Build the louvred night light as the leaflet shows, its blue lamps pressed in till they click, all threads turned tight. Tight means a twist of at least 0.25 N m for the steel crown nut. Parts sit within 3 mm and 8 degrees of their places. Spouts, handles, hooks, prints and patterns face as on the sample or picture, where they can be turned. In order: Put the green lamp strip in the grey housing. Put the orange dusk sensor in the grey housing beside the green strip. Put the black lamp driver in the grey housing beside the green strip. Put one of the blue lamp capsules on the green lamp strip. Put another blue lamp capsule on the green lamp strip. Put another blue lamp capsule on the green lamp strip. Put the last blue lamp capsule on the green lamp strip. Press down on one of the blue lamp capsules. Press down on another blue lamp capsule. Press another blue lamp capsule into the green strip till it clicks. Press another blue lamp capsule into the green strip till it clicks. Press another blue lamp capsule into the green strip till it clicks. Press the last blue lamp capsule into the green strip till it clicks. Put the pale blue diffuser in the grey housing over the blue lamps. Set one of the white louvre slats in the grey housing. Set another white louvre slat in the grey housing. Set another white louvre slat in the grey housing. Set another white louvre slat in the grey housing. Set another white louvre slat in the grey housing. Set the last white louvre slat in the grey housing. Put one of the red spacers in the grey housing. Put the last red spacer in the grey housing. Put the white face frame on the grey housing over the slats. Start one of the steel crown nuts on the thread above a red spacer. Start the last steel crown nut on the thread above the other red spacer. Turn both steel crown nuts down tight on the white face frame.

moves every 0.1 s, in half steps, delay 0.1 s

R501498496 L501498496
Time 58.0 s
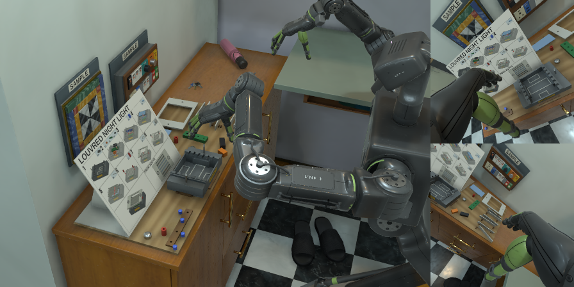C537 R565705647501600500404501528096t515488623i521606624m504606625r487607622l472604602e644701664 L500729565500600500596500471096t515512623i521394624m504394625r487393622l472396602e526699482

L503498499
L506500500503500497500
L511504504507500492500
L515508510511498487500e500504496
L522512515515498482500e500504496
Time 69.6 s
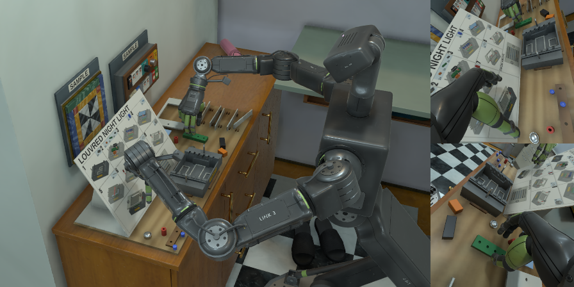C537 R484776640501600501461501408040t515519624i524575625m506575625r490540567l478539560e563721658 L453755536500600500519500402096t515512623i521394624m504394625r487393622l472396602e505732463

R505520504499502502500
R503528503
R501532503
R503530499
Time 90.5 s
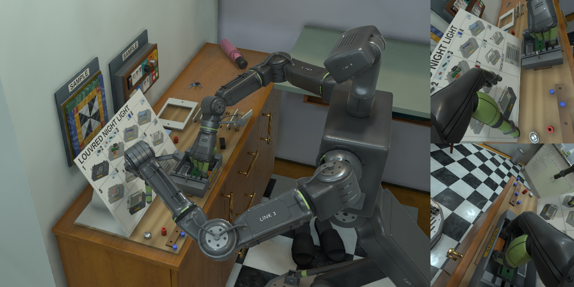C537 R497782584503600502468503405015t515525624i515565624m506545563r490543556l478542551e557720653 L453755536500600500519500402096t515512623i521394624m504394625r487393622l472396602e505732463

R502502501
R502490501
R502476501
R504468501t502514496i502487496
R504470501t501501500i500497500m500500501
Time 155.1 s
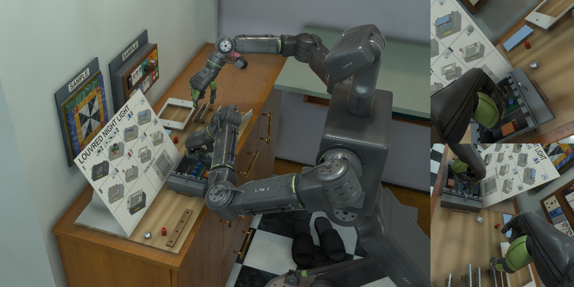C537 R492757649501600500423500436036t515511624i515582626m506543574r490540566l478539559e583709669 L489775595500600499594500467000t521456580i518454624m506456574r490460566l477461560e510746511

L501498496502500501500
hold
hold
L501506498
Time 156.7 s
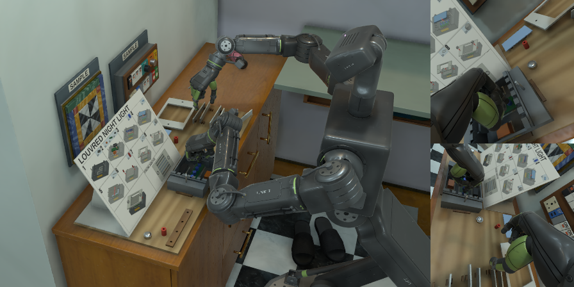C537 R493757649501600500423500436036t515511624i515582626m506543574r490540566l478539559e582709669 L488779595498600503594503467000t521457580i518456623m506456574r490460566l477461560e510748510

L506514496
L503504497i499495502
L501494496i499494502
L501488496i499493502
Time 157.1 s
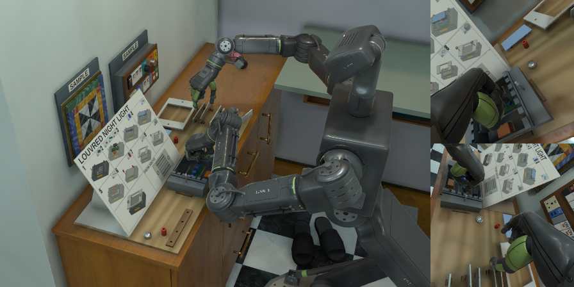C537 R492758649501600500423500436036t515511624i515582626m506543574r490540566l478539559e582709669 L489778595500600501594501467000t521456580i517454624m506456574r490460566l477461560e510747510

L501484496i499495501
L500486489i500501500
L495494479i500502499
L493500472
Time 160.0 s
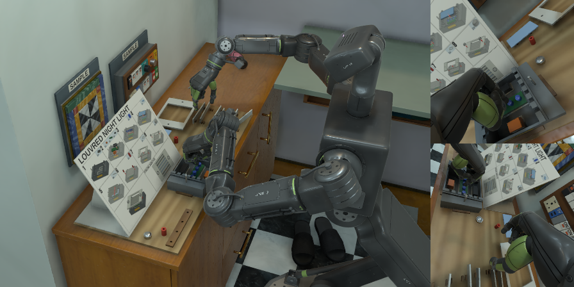C537 R492757649501600500423500436036t515511624i515582626m506543574r490540566l478539559e583709669 L487776590500600500594500466000t521456580i518454624m506456574r490460566l477461560e509746506

L494500476
L493502472
L493502474
L496504483
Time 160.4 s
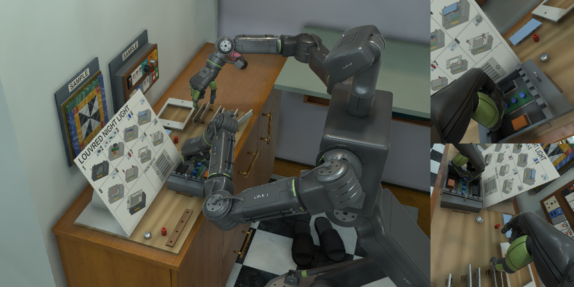C537 R492757649501600500423500436036t515511624i515582626m506543574r490540566l478539559e583709669 L485776585500600500594500467000t521456580i518454624m506456574r490460566l477461560e508747501

L499508491
L503510497
L503512497
L504514495
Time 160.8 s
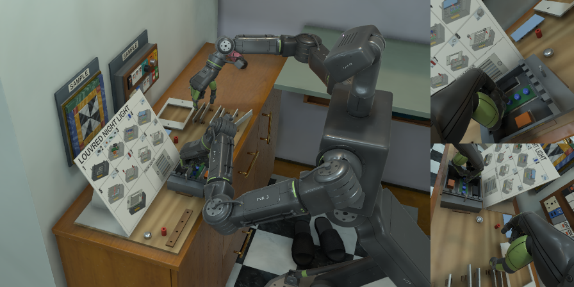C537 R492757649501600500423500436036t515511624i515582626m506543574r490540566l478539559e583709669 L485778584500600500594500466000t521456580i518453624m506456574r490460566l477461560e508748500

L505520493i499498501
L507524494
L507530494
L507532492
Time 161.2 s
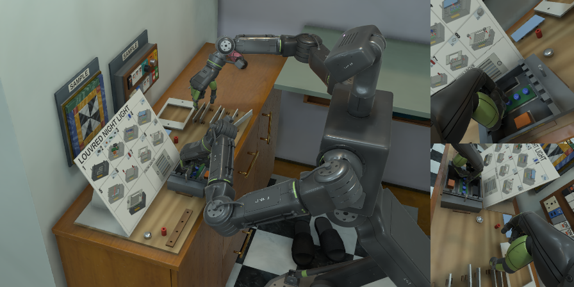C537 R493757649501600500423500436036t515511624i515582626m506543574r490540566l478539559e583709669 L485779584499600502594502466000t521456580i517452625m506456574r490460566l477461560e509749499

L510536491
Li500499500
L510534491i500499500
L508524495
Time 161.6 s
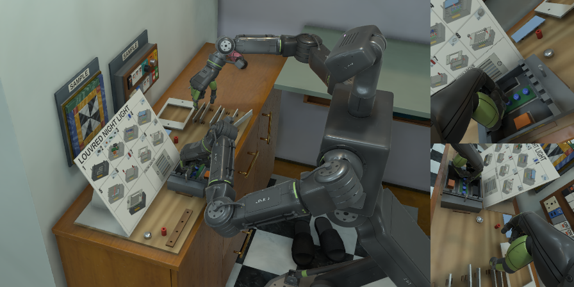C537 R493757649501600500423500436036t515511624i515582626m506543574r490540566l478539559e582709669 L484779584498600502594503467000t521456580i517452624m506456574r490460566l477461560e509749499

L506510496i499497501
L505500498i499496502e496490505
L503490497
L501484498i500499500
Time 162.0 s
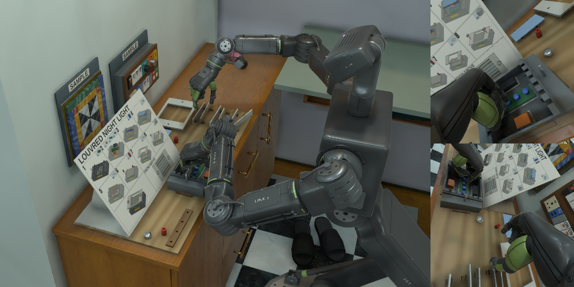C537 R492758649501600500423500436036t515511624i515582626m506543574r490540566l478539559e582709669 L485779584499600501594501466000t521456580i517451625m506456574r490460566l477461560e508748500

L500482496i500503499
L498488489
L495496479i500499500
L493500472
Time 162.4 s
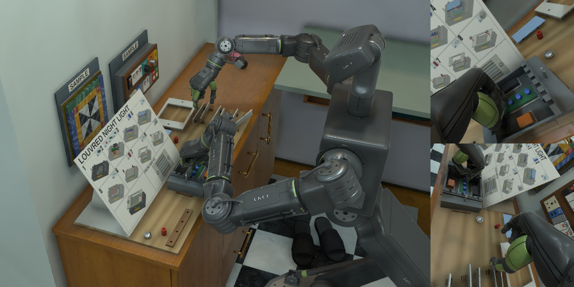C537 R492757649501600500423500436036t515511624i515582626m506543574r490540566l478539559e583709669 L484776583500600500594500467000t521456580i517453624m506456574r490460566l477461560e507747498

L493502474
L496504483i500498501
L500506494i500498501
L503508497
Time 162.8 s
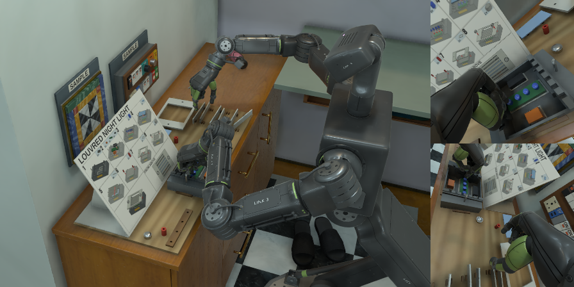C537 R492757649501600500423500436036t515511624i515582626m506543574r490540566l478539559e583709669 L483777579500600500594500467000t521456580i518454624m506456574r490460566l477461560e507748495

L503512497
L504516495
L505522493i499499500
L507528494
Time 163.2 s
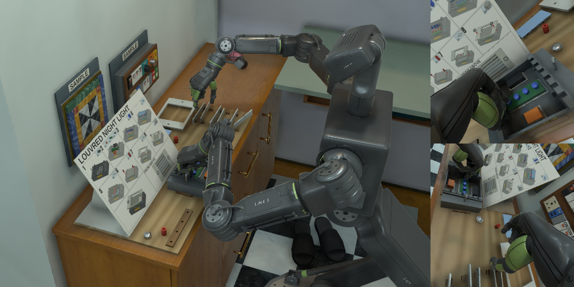C537 R493757649501600500423500436036t515511624i515582626m506543574r490540566l478539559e583709669 L483778579499600501594501466000t521456580i518453624m506456574r490460566l477461560e508749494

L507532492
L508536490i500501500
L510540491i500499500
Li500499500
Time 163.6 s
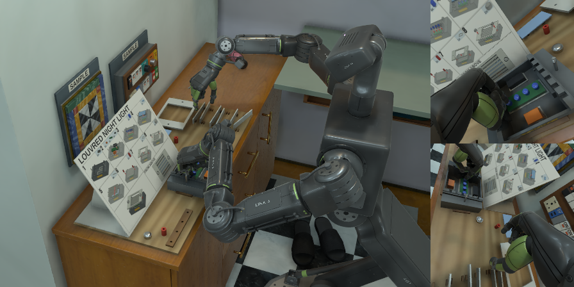C537 R493757649501600500423500436036t515511624i515582626m506543574r490540566l478539559e582709669 L482778579498600502594503467000t521456580i518455624m506456574r490460566l477461560e508749494

L512538492i499496501
L509526493i499495502
L508514495i498493503
L506504496
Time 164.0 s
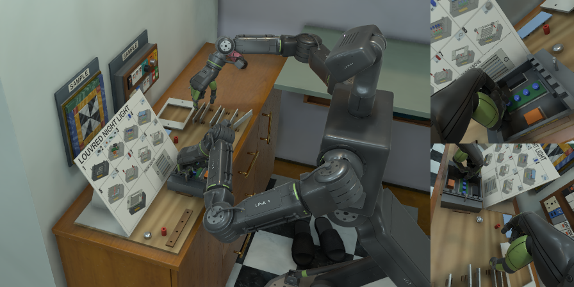C537 R492757649501600500423500436036t515511624i515582626m506543574r490540566l478539559e582709669 L482779579498600502594502467000t521456580i518455623m506456574r490460566l477461560e508749494

L503494497i499496501
L501486498
L501482498
L501486498i500501500
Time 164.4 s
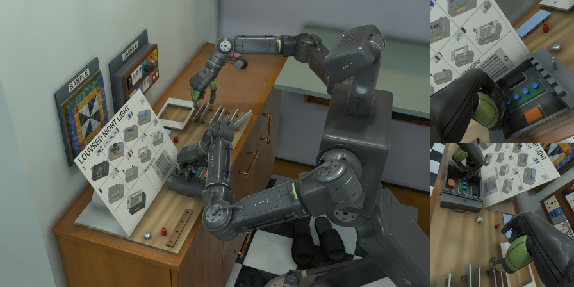C537 R492757649501600500423500436036t515511624i515582626m506543574r490540566l478539559e583709669 L483778579500600500594500467000t521456580i517450625m506456574r490460566l477461560e508748495

hold
Li500502500
hold
L504498501
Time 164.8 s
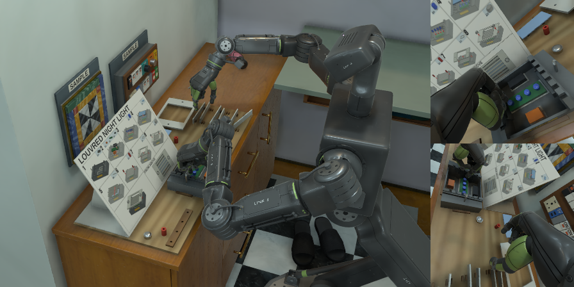C537 R492757649501600500423500436036t515511624i515582626m506543574r490540566l478539559e583709669 L483776579500600500594500466000t521456580i517451625m506456574r490460566l477461560e508748495

L510498519
L516498538e500492539
L519500548
L520500550
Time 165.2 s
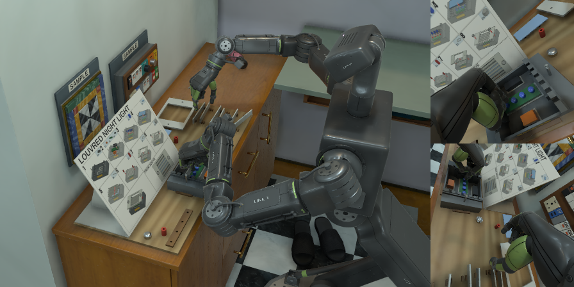C537 R492757649501600500423500436036t515511624i515582626m506543574r490540566l478539559e583709669 L484776583500600500594500466000t521456580i517453624m506456574r490460566l477461560e508747499

L519500548
L516500542
L512504526
L505506508
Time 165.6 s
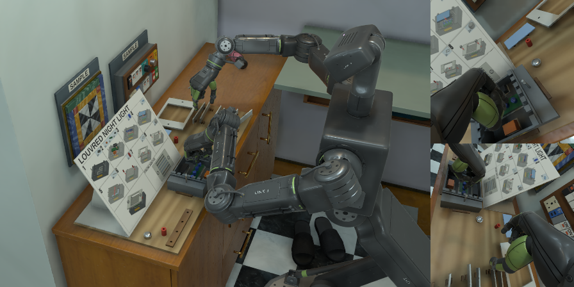C537 R492757649501600500423500436036t515511624i515582626m506543574r490540566l478539559e583709669 L488777594500600500594500467000t521456580i517453624m506456574r490460566l477461560e510746510

L503510497
L502514494
L502518494
L505524493
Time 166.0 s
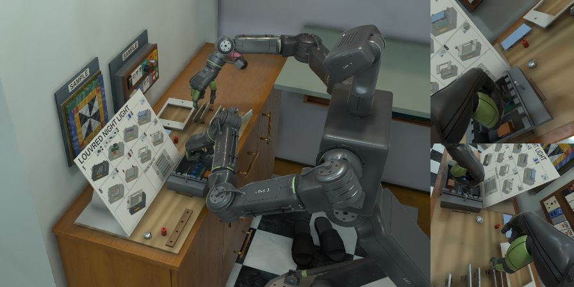C537 R492757649501600500423500436036t515511624i515582626m506543574r490540566l478539559e583709669 L489778595500600501594501467000t521456580i517453624m506456574r490460566l477461560e510747510

L507530492
L509534493i500498501
L510538491
L511542489
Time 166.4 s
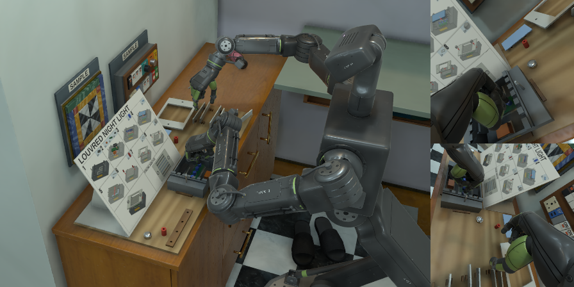C537 R493757649501600500423500436036t515511624i515582626m506543574r490540566l478539559e583709669 L488779595498600502594502467000t521456580i517453624m506456574r490460566l477461560e511748510

hold
L510540491
L509528493i499498501
L507514494
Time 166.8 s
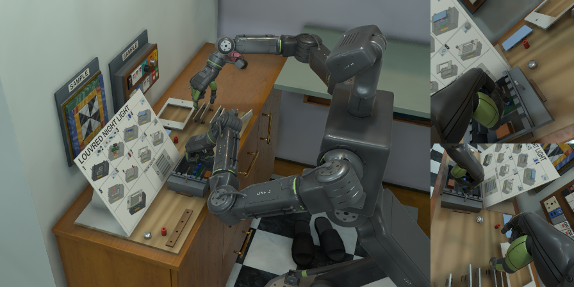C537 R493757649501600500423500436036t515511624i515582626m506543574r490540566l478539559e582709669 L488779595498600502594503467000t521456580i517452624m506456574r490460566l477461560e511748510

L503502497e496492505
L503490499
L503482497
L501480496i499497501
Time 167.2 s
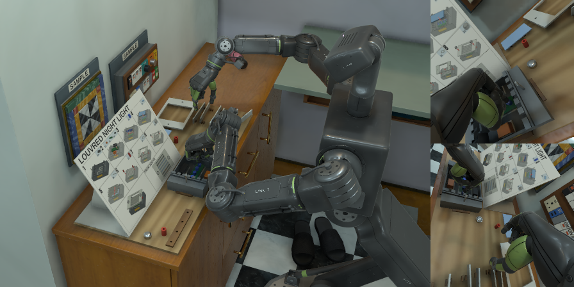C537 R492758649501600500423500436036t515511624i515582626m506543574r490540566l478539559e583709669 L488778595500600500594500467000t521456580i517453624m506456574r490460566l477461560e510747510

L499488487i500499500
L494496476
L493500474i500501500
L493502474i500501500
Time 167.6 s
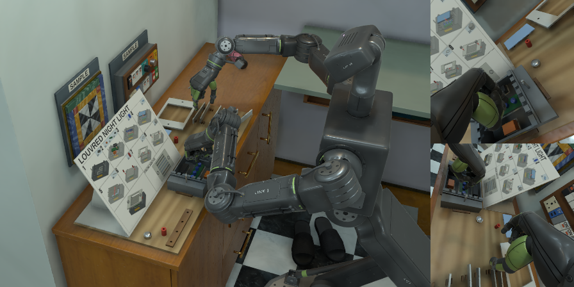C537 R492757649501600500423500436036t515511624i515582626m506543574r490540566l478539559e583709669 L488776592500600500594500466000t521456580i517452624m506456574r490460566l477461560e509746509

L496504483
L499506491500498500500i500501500
L501510496
L503514497
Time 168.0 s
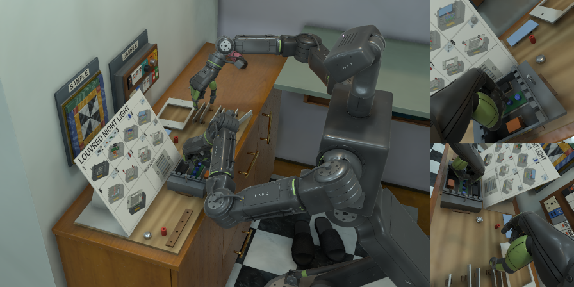C537 R492757649501600500423500436036t515511624i515582626m506543574r490540566l478539559e583709669 L487778589500600500594500467000t521456580i517453624m506456574r490460566l477461560e509747505

L504516495
L507522494i500499500
L507530492
L509534493i500498501
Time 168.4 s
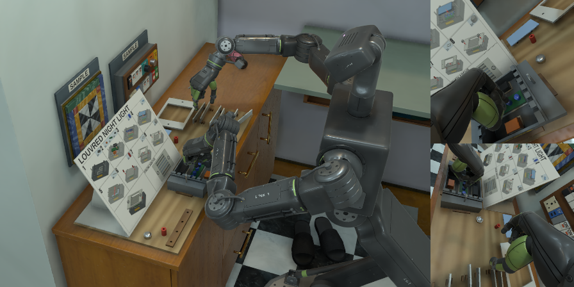C537 R493757649501600500423500436036t515511624i515582626m506543574r490540566l478539559e583709669 L486779589499600502595502467000t521456580i517454624m506456574r490460566l477461560e510749505

L509538493i500499500
L512542492
L512542492i499497501
L512538492
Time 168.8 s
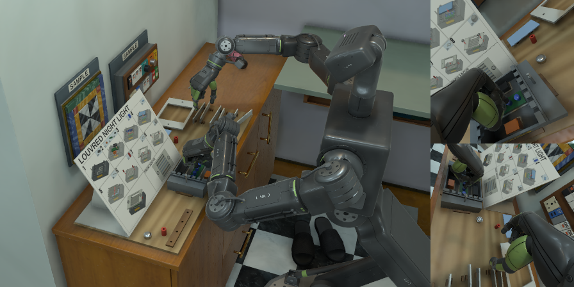C537 R493757649501600500423500436036t515511624i515582626m506543574r490540566l478539559e582709669 L486779589498600503595503468000t521456580i518454624m506456574r490460566l477461560e510749504

L511526493
L508512495i499497501
L503500497e496490505
L501490498
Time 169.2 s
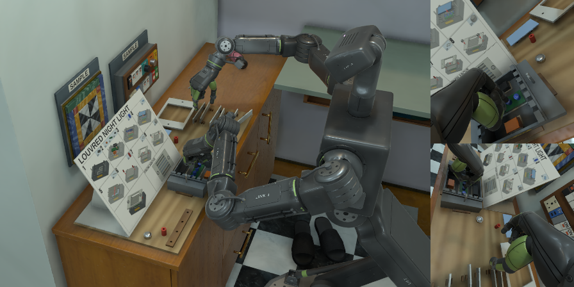C537 R492758649501600500423500436036t515511624i515582626m506543574r490540566l478539559e582709669 L487779589499600501595501467000t521456580i517451625m506456574r490460566l477461560e510749505

L501484498i500499500
L503480499
Li500501500
Li500498501
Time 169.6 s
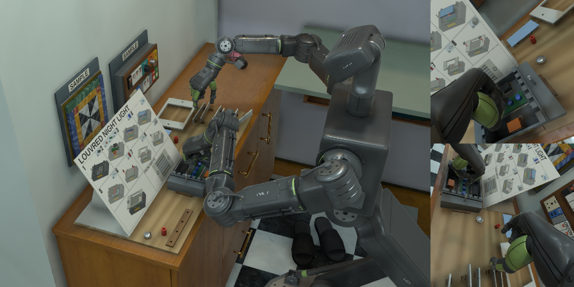C537 R492757649501600500423500436036t515511624i515582626m506543574r490540566l478539559e583709669 L487776589500600500594500467000t521456580i517453624m506456574r490460566l477461560e509747506

L501496498i500499500
hold
hold
hold
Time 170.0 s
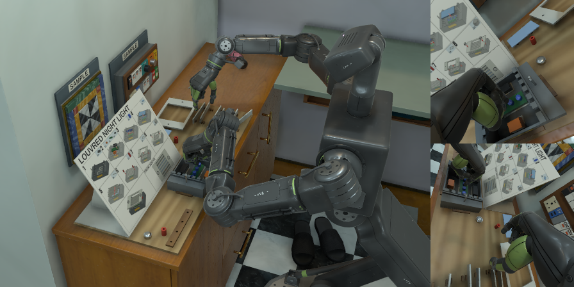C537 R492757649501600500423500436036t515511624i515582626m506543574r490540566l478539559e583709669 L487776589500600500594500467000t521456580i518454624m506456574r490460566l477461560e509746506

Ri500501500m500500501
Rt500495501i501507501m500501512
Rt500486501i504515501m499514535
Rt500480499i505517499m499537546
Rt500482498i506516498m501558537
Ri505510498m502549517
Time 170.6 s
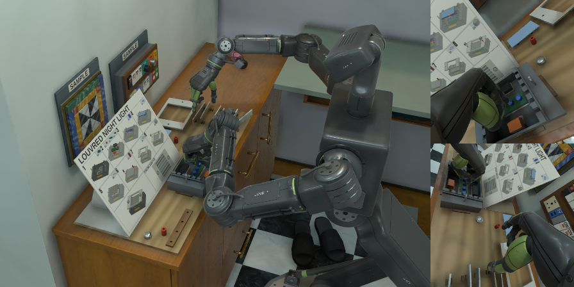C537 R492757649501600500423500436062t515499625i519596626m505556609r490540566l478539559e583709669 L487776590500600500594500467000t521456580i518454624m506456574r490460566l477461560e509746506

Rm501529502
hold
Rm500504499
R497500497500504500500t500511501i500489501m500488500 L501490496
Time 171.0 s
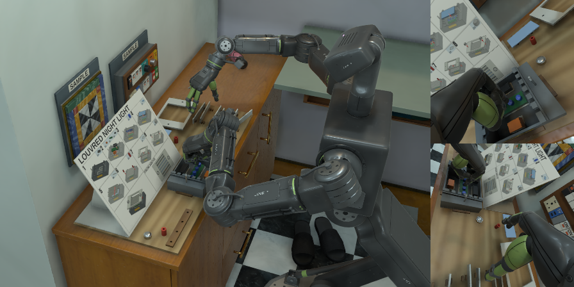C537 R492757649501600500423500436096t515488623i524605624m506605625r490540566l478539559e583709669 L487776590500600500594500467000t521456580i518454624m506456574r490460566l477461560e509746506

R486504493500510500500i500488501 L500474496500502500500
R473510488500520500500t500514501i500488500m500488500 L489464483500510500500
R461516485502530501500t500502500i500501500m500499500 L477468459500522500500
R453520482502534501500t500508500i500498500m500496500r500500499l501500499 L465476440500532500500
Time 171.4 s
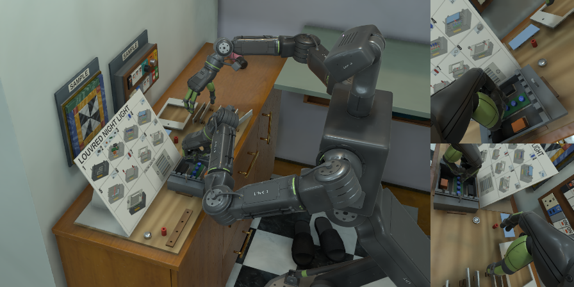C537 R489759648501600499419500442078t515500624i523593626m506593625r490540566l478539559e581709668 L486772588500600500593500464000t521456580i518454624m506456574r490460566l477461560e507744505

R451520482500536500500t500503500m500498500r500500501l501500500 L458478431500538500500
R452522484500536500500t500510500i500493500m500495500r500500499l500500499 L455476427500540500500
R452522484501536503500t500501500i500497500r500500501l500500501e461494483 L456476428500540500500
R452520484501536503500t500505500i500499500m500497500 L456476428503538499500
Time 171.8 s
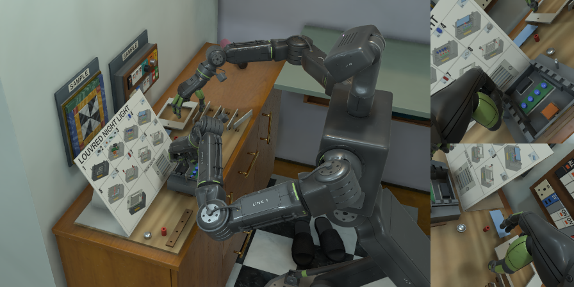C537 R479764645501600500406501465070t515506625i523591626m506590625r490540566l479539559e574710665 L477767575500600500581500441000t521456580i518454624m506456574r490460566l477461560e504742487

R452518484500538500500t500497500i501500500m500499500 L456478428503538499500
R453522482500538500500 L456480428500540500500
R451522484502536501500m500501500 L456478428500540500500
R451522484502536501500 L456478428500540500500
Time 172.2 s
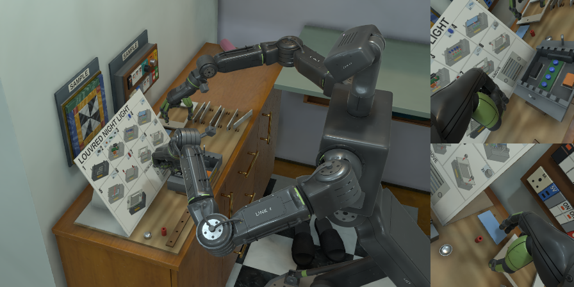C537 R467770642501600500400501495067t515506625i524589626m506588625r490540566l479539560e562709659 L466762558500600500558500418000t521456580i518454624m506456574r490460566l477461560e505737468

R452522484500538500500i499500500 L456478428500540500500
R455520483499536502500 L458478431500540500500
R461518485500532500500e450502456 L460478436499536502500
R468514488500526500500 L468482448499530502500e493478495
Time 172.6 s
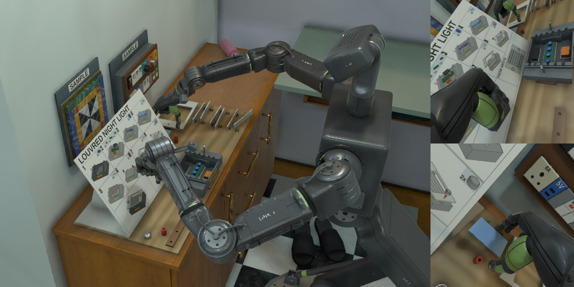C537 R457774639501600500402501518068t515505625i524589626m506589625r490540566l479539560e554710652 L458758545501600501535500406000t521456580i518454624m506456574r490460566l477461560e505733463

R477508493502518501500 L480488463500522500500
R487502495501510503500 L489490479500514500500
hold
R502498501500502500500
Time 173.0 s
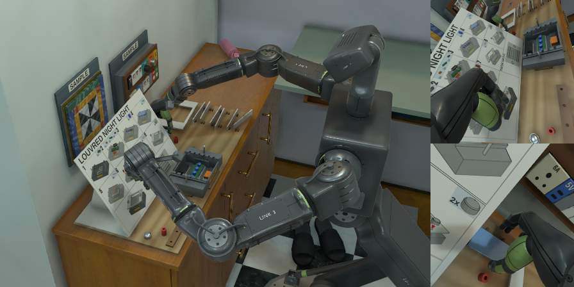C537 R452777638501600500405501532068t515505625i523589626m506589625r490540566l479539560e548710645 L452756536500600501519501402000t521456580i518454624m506456574r490460566l477461560e505730462

hold
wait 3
L502498501
hold
L502498501
